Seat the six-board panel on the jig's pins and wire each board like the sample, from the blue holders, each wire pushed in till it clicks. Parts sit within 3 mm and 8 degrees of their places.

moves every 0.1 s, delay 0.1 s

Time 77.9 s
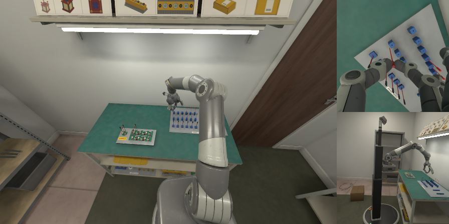C546 R511678429508599509568488572000t500488676i530595676m500511678r470595676e544566341 E493546

R459501465499510501500e484488492
R459500466499510501500e481488492
R458500464499510500500e479489492
R458500464500510500500e479491492
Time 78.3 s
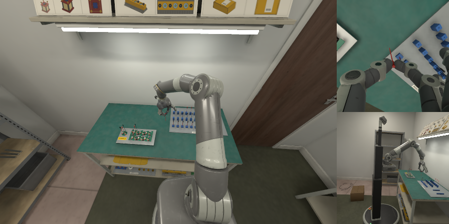C546 R492678413509599507579488560000t500488675i530595676m500511678r470595676e535560338 E493546

R459501465500510500500e478493493
R459500466499510500500
R459501465499510500500
R459501465500511501500
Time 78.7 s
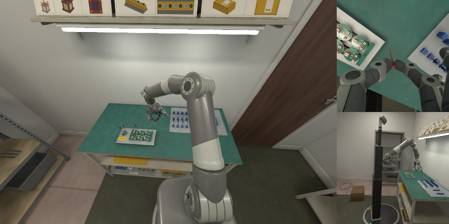C546 R473678397510599506587488547000t500488675i530595676m500511678r470595676e525557334 E493546

R458500464500511501500
R459500465499510500500e477500494
R461501467499510500500e479502495
R465503470500510500500e479502495
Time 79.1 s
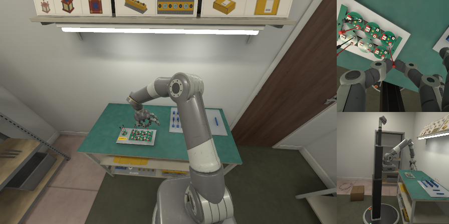C546 R455679382511599504594489532000t500488675i530595676m500511678r470595676e514557331 E493546

R475505478500508501500
R486507488500506501500
R495506496
Rt500508496m500485493r500499500
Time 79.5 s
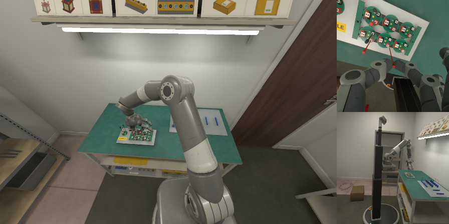C546 R445681374511599503597489521000t500488675i530595676m500511678r470595676e509558330 E493546

Rt500505498i500499500m500490496
Rt500504499i500501500m500492497r500501500
Ri500502499r500502499
Rt500505498r500502499
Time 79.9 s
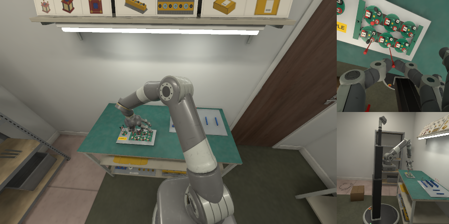C546 R445681374511599503597489521001t500487676i530595676m500511678r470595676e509558331 E493546

R500501500i500501499
R499503501
R499505501
R500506500
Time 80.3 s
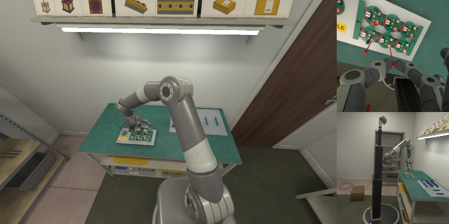C546 R445682374510599503597489521001t500487676i530596675m500512678r470596675e509559331 E493546

R500506500
R500506500
R500505500500501500500
hold
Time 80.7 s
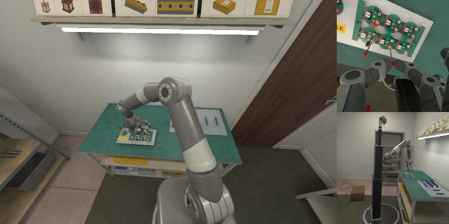C546 R445685374511599503597489521001t500487676i530597675m500512678r470596675e508560332 E493546

R500500500500500500500
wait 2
R501501500t500508497i500502499m500488495r500502499
R501503500t500510496i500501500m500484493r500501500
R500505500i500499501r500499500
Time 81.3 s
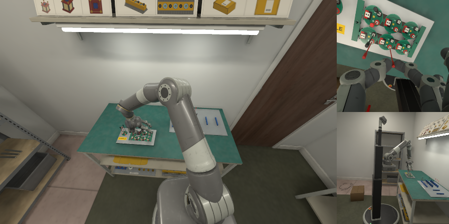C546 R445686374511599503597489521001t500487676i530597675m500511678r470597675e508561332 E493546

R500506500t500510496m500483493r500498501
R500508499t500512495m500480491
R501508499t500514493i500498501m500476488r500499501
R501508500t500516492m500473486
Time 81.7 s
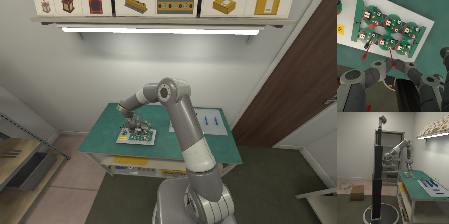C546 R444687375510599503597489520000t500488675i530596676m500511678r470596675e507561333 E493546

Rt500518491m500470484
Rt500520491m500467482
Rt500521490m500466481r500499500
Rt500516493m500473487
R501503499t500505498m500490497r500501500
R501501499t500499500m500501500r500501500
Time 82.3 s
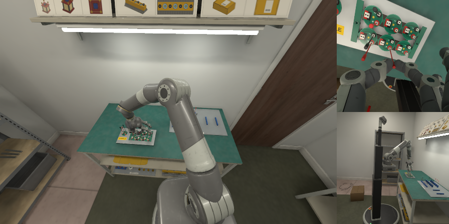C546 R445687375511599503597489520000t500489675i530595676m500512678r470595676e507561333 E493546

R500500499t500498500m500502500
R500498499t500497500m500503500
R500496500t500497500m500503500
R500493500t500497499
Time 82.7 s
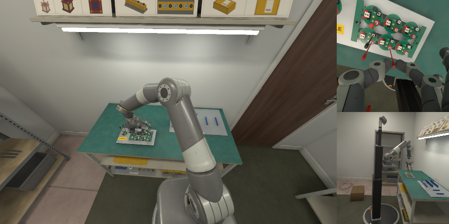C546 R445686374511599503597489521006t500485675i530595676m500515678r470596676e508560332 E493546

R500488500t500497500i500508496r500508496
R501483500500499500500t500497500i500517491m500501500r500517490
R504476502500495500500t500497501i500520488m500501500r500522486
R509472505500490500500i500516489m500501500e514488494
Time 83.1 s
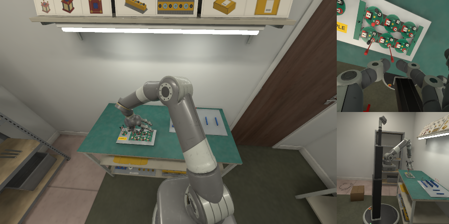C546 R445678374510599503597489524011t500482675i530610669m500516678r470610668e510556329 E493546

R523478515500486500500i500513490r500513491e522490498
R538490524500483500500i500510492r500508494e527492501
R545500528499482500500r500505495e529496505
R545504529499483499500r500502498e528499506
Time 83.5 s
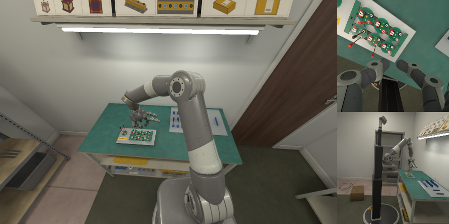C546 R460673383509599505588489547012t500481676i530623658m500517678r470624658e521552329 E493546

R545506529500483499500r500501499e528501506
R546507528500483500500t500499500i500501499r500503497e528502506
R546506528500483500500r500505496e528503506
R546506529500483500500e528505506
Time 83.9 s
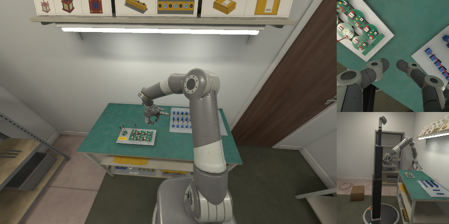C546 R480675396508599508572489569013t500481676i530624657m500517678r470622659e533553332 E493546

R545507529500483500500r500503497e528507506
R545507529501483500500e528508506
R546506529501483499500e528509506
R546506528500483499500
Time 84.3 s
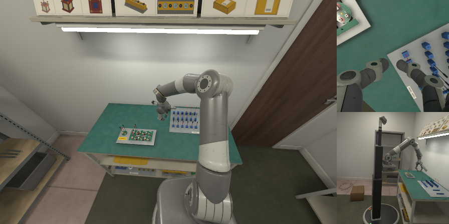C546 R500678409506599510551489585013t500480676i530625657m500517678r470625657e546557334 E493546

R546506529500483500500
R545507529500483500500
R545506529501483500500
R545506528501482500500e528519506
